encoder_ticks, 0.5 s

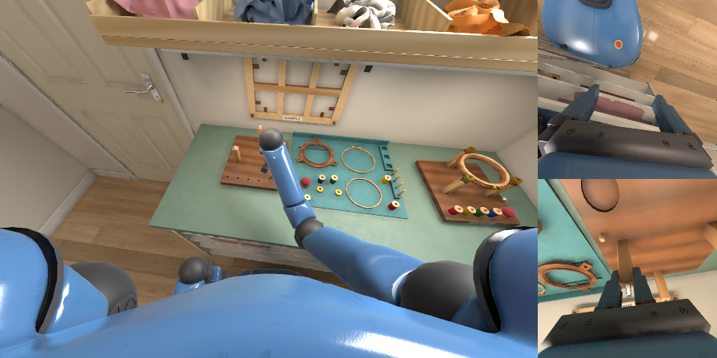R joints -26 27 98 -17 -98 28, 623 -23 930, 51 -8 -86, 15 99 0, 23. L joints -3 -46 136 0 -90 3, 160 212 737, 0 0 -100, 0 100 0, 94. Torso joints 612. Base. Camera 98 0 1525, 55 0 -84, 0 -100 0
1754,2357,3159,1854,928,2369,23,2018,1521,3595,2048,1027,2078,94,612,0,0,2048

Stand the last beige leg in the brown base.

1756,2349,3137,1860,951,2376,12,2021,1526,3595,2048,1021,2075,94,612,0,0,2048
